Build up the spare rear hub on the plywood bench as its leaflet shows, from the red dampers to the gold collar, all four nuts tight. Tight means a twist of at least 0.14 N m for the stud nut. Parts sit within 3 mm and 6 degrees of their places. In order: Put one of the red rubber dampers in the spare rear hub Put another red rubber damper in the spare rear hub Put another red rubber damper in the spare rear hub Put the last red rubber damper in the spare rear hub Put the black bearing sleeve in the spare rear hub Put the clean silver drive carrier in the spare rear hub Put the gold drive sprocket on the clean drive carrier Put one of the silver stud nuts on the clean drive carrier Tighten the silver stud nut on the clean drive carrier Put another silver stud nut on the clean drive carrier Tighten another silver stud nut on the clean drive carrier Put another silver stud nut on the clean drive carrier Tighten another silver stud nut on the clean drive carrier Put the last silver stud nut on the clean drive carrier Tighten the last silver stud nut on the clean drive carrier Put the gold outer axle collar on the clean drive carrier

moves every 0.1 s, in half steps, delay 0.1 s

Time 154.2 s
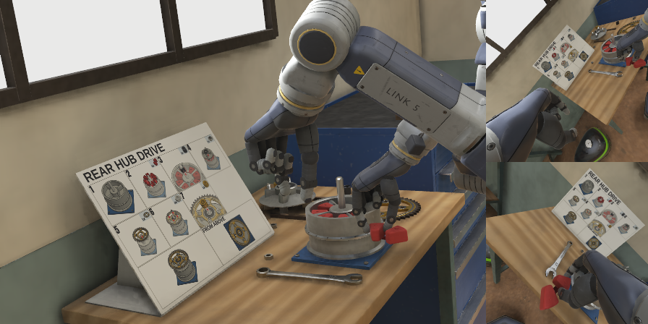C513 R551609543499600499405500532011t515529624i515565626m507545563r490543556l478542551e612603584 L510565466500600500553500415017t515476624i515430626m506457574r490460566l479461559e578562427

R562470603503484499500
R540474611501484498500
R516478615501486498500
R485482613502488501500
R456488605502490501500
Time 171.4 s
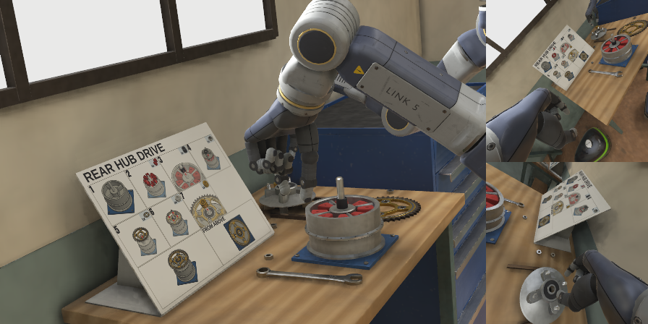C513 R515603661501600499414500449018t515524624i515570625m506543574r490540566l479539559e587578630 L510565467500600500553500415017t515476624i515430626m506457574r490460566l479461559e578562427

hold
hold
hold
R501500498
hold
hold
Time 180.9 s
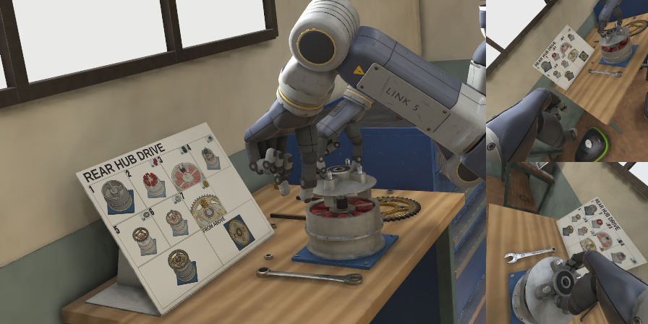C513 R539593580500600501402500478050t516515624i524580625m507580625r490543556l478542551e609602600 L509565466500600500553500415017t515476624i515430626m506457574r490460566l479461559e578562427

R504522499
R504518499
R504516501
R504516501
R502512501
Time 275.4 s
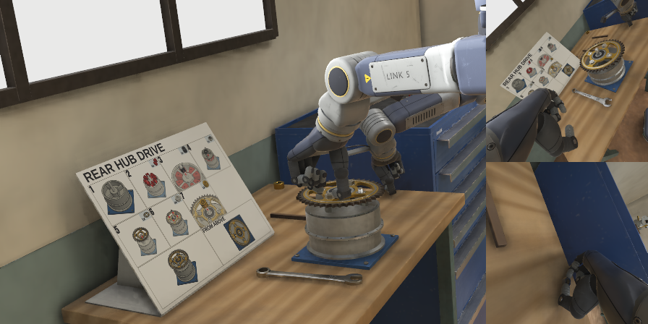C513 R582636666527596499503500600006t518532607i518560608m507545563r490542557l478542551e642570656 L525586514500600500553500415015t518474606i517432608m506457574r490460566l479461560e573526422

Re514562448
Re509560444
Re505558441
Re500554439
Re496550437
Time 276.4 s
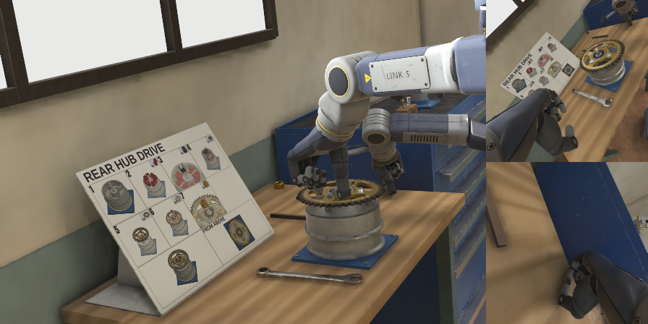C513 R582636666527596499503500600006t517532607i518560608m507545563r490543556l478542551e643599623 L525586514500600500553500415015t518474606i517432608m506457574r490460566l479461560e573526422

Re478524442
Re478518448
R503496499e483510463
R502488501e492504487
R501476498502496501500
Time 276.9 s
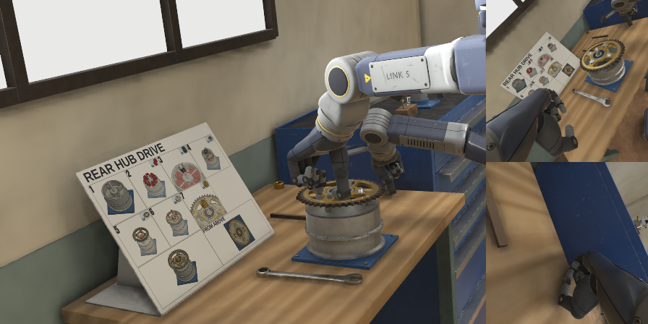C513 R582636666527596499503500600006t517532607i518560608m507545563r490543556l478542551e638604609 L525586514500600500553500415015t518474606i517432608m506457574r490460566l479461560e573526422

R499462491500490500500
R495450477500478500500
R485442457500456500500
R478442435500436500500
R476448422500422500500
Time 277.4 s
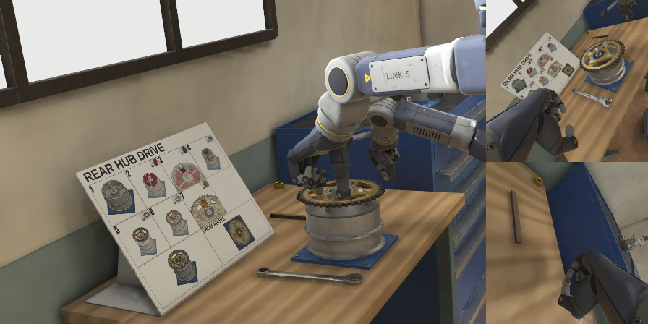C513 R579624659527596506477500597006t517532607i518560608m507545563r490543556l478542551e638605605 L525586514500600500553500415015t518474606i517432608m506457574r490460566l479461560e573526422

R473452417500416500500
R473454417502416501500
R475462420500414500500
R475466420500412500500
R475466420500412500500
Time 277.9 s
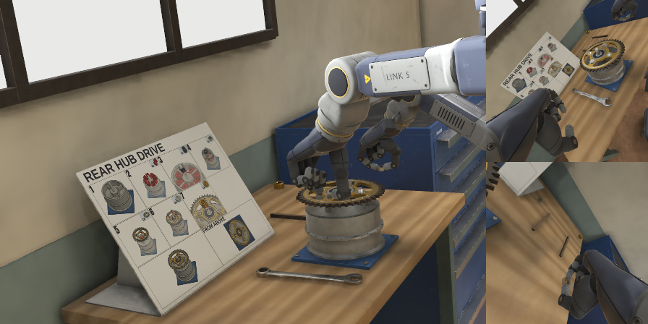C513 R571611637514596524415500552006t517532607i518560608m507545563r490543556l478542551e634603571 L525586513500600500553500415015t518474606i517432608m506457574r490460566l479461560e573526422

R475468420500414500500
R475470420500414500500
R475472420498412499500
R474474421498412499500
R473476423498412499500e497506651
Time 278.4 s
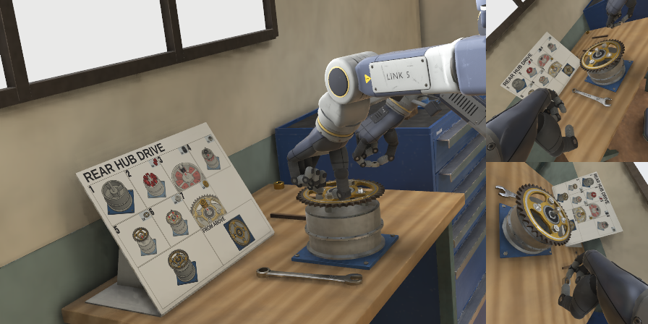C513 R562602615492596527404499473006t517532607i518560608m507545563r490543556l478542551e637605579 L525586514500600500553500415015t518474606i517432608m506457574r490460566l479461560e573526422

R476478422499412497500
R480482423499414496500
R478482423497414497500
R473484423496414499500
R473488425498414499500
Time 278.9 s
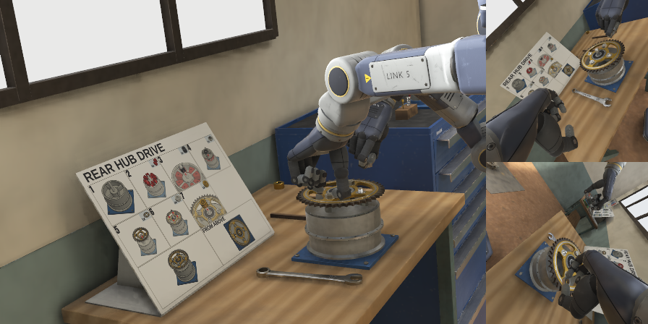C513 R554596592475596513454500411006t517532607i518560608m507545563r490543556l478542551e630601619 L525586514500600500553500415015t518474606i517432608m506457574r490460566l479461560e573526422

R472494427501416498500
R475502437501426498500
R482512454498444499500
R489512471498464499500
R498506489
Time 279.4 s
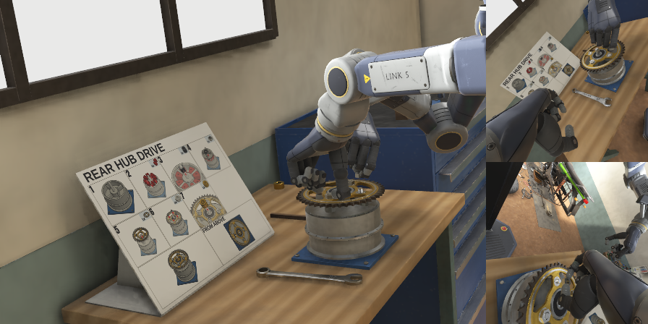C513 R547597575473596495518500402006t517532607i518560608m507545563r490543556l478542551e609590633 L525586514500600500553500415015t518474606i517432608m506457574r490460566l479461560e573526422

hold
hold
hold
hold
R500502500
R500506500
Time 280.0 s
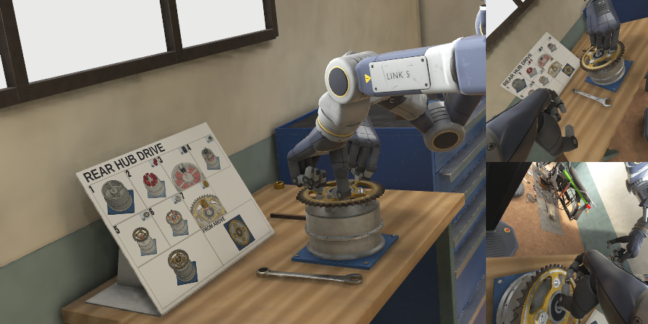C513 R547597574473596494521500402006t517532607i518560608m507545563r490543556l478542551e607589633 L525586514500600500553500415015t518474606i517432608m506457574r490460566l479461560e573526422

R502512501
R502516501
R502518501
R501514503
R502510501
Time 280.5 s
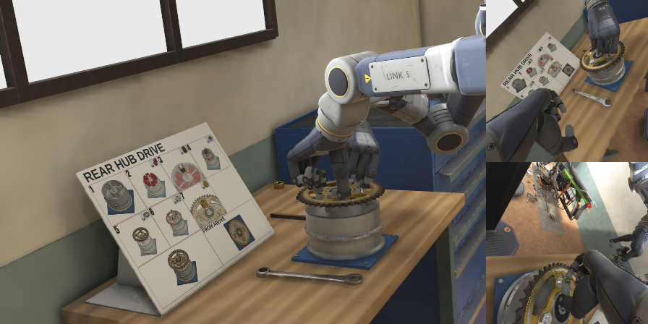C513 R547601574473596494521500402006t517532607i518560608m507545563r490543556l478542551e609590632 L525586514500600500553500415015t518474606i517432608m506457574r490460566l479461560e573526422

R502508501500504500500
R502506501500524500500i501492496e521512494
R502506501500548500500
R502504501500558500500
R502504501500560500500
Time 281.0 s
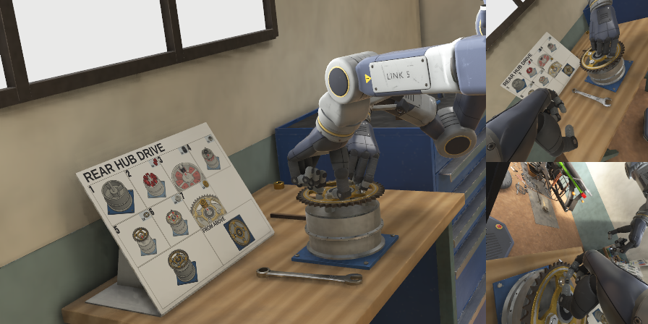C513 R547602574472596499503500400005t516532606i518560608m507545563r490543556l478542551e613593630 L525586514500600500553500415015t518474606i517432608m506457574r490460566l479461560e573526422

R502504501500560500500
R502504501500560500500
R502504501500560500500
R501504503500562500500
R502504501500562500500
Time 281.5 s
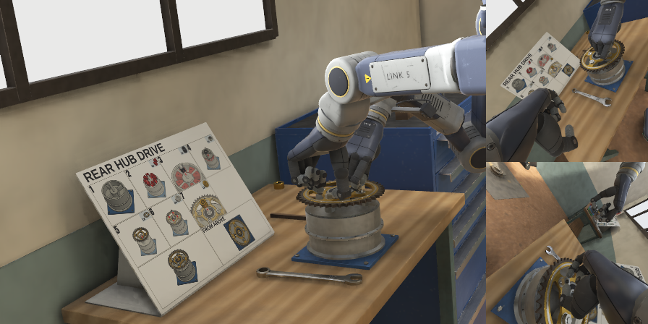C513 R547602575476596513450499414005t516532606i518560608m507545563r490543556l478542551e622601619 L525586514500600500553500415015t518474606i517432608m506457574r490460566l479461560e573526422

R502504501500556500500
R502504501500534500500
hold
hold
R502500501500500500500
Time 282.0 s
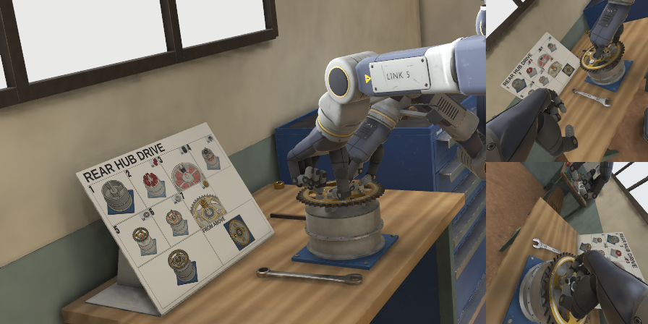C513 R547602575482596521421499439005t516532606i518560608m507545563r490543556l478542551e624603612 L525586514500600500553500415015t518474606i517432608m506457574r490460566l479461560e573526422

hold
hold
hold
R502500501
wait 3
Rt502504499
Rt501502499i501496498
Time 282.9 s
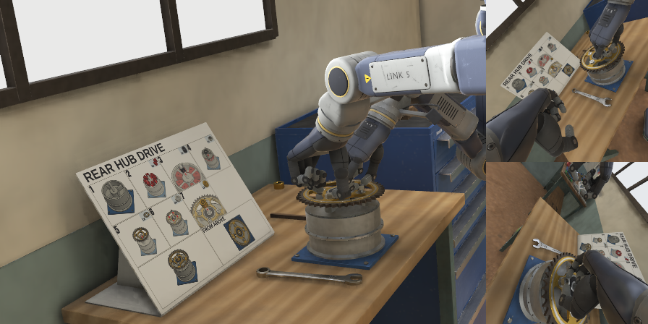C513 R547602575482596521421499439005t516532606i518560608m507545563r490543556l478542551e624603612 L525586514500600500553500415015t518474606i517432608m506457574r490460566l479461560e573526422

R502504501500502500500t500499500i500501500
Rt500498500i500502500
Rt500496501i500503500
Rt500496500i500504500
Rt500496500i499505500m500499503r500499502l500499501
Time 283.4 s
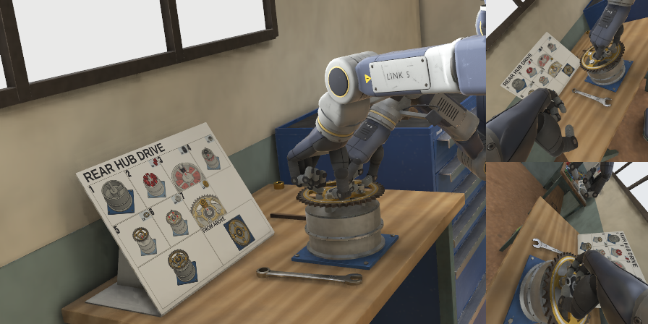C513 R547603575483596522421499439010t516529607i518562608m507545563r490543556l478542551e624603612 L525586514500600500553500415015t518474606i517432608m506457574r490460566l479461560e573526422

Rt500499500m500498507r500499504l501497503
Rt501500500m500498507r500497505l501498505
Rm500500506r500499506l500499503
Rm500500505l500500502
R511498493500494500500r500501503l500500502
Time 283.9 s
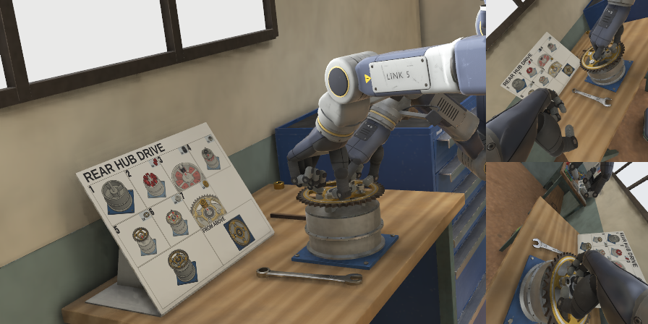C513 R547603575483596522421499439013t517527607i517567608m507543571r490540563l478539556e624603612 L525586514500600500553500415015t518474606i517432608m506457574r490460566l479461560e573526422

R524498479500488500500r500500502
R529498484500484500500r500500502l501500502
R526498505500482500500
R500500530500480500500l500500502
R464500549500480500500
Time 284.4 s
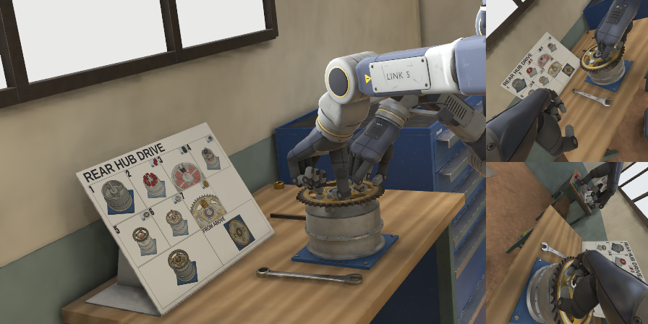C513 R552602573480596519429500429013t517527606i517567608m507543574r490540566l479539558e628604608 L525586514500600500553500415015t518474606i517432608m506457574r490460566l479461560e573526422

R448500535500482500500l500500501
R455500502500484500500i500497499
R496498467500482500500
R544498452500482500500
R561498470499486502500
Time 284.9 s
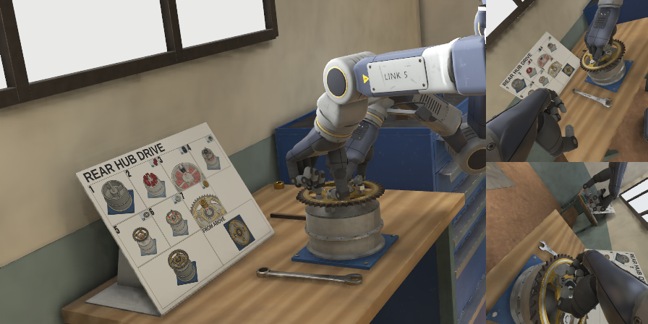C513 R544602574477596516443500418014t516526607i517567608m507543574r490541566l479539559e620600619 L524586514500600500553500415015t518474606i517432608m506457574r490460566l479461560e573526422

R549498504e546514471
R505500535e515500507
R456502548
R442502529
R456500498
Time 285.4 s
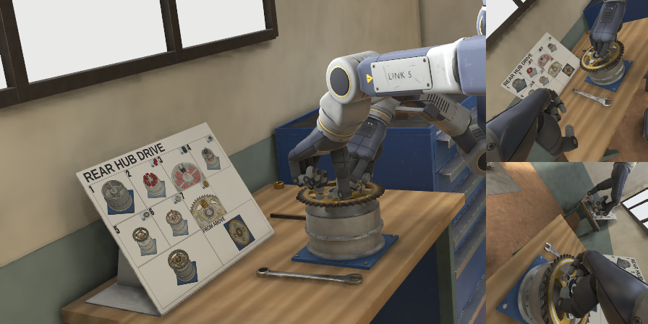C513 R546602578476596515446500416013t517527607i517568608m507543574r490541566l479539559e624602618 L525585513500600500553500415015t518474606i517432608m506457574r490460566l479461560e573526422

R501498466
R548498453500500500500
R562498473
R549498506
R505500535
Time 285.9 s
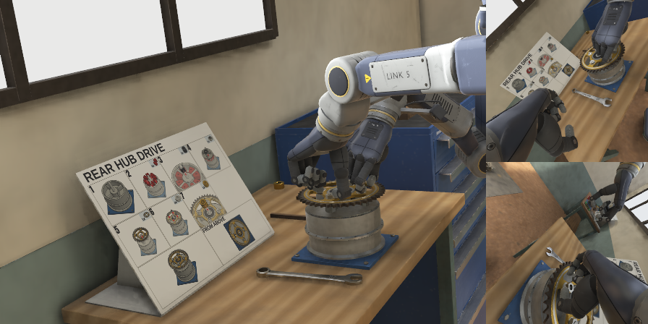C513 R551602572477596514447500415013t517527607i517567608m507543574r490541566l479539559e624602616 L525585514500600500553500415015t518474606i517432608m506457574r490460566l479461560e573526422

R457502547
R444502529
R456500498
R499498466
R548498453e522514474
